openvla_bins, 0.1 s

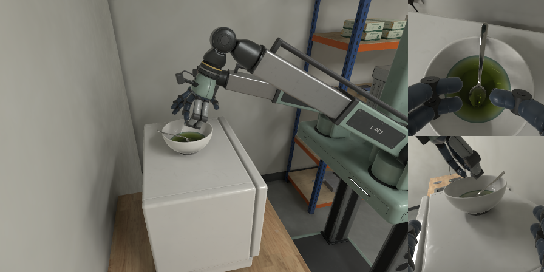R -31 -99 863, -11 66 -74, -98 3 17, 126, tips 0 -75 146, 12 74 147, -12 74 147. L -48 -36 719, -39 86 33, -31 -46 83, 28, tips 0 23 129, 12 -22 131, -12 -22 131. Camera 420, -3 -86 -51

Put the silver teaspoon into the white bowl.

128 128 128 128 128 128 255 128 128 128 128 128 128 128 128 128 140 126 118 130 134 135 74 128 129 128 128 127 128 128 127 128
